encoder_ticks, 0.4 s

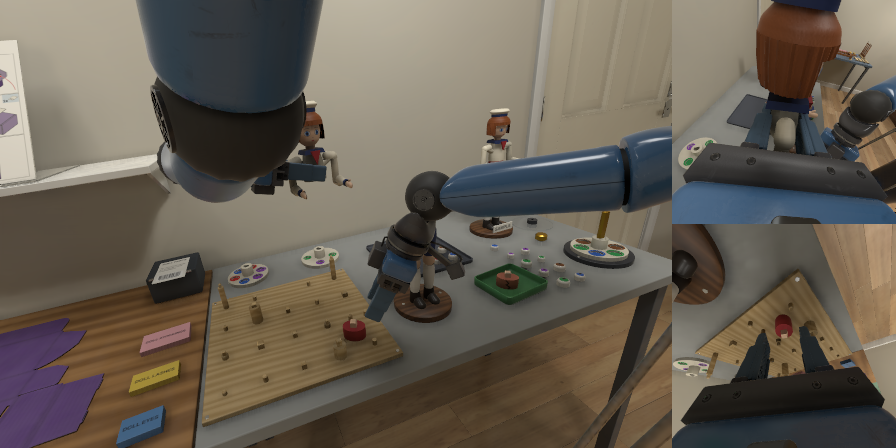R joints -27 -4 85 9 -57 -23, 435 1 819, 31 30 -90, -73 69 -1, 43. L joints 1 29 56 73 -97 83, 577 12 1049, -12 -95 -27, -99 13 0, 34. Torso joints 806. Base. Camera 56 286 1173, 80 -47 -37, -54 -83 -11
1736,2007,3012,2148,1401,1791,43,2060,2383,2685,2884,947,2995,34,806,0,0,2048

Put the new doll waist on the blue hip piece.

1735,2053,2935,2163,1436,1776,43,2060,2382,2686,2885,946,2996,24,807,0,0,2048
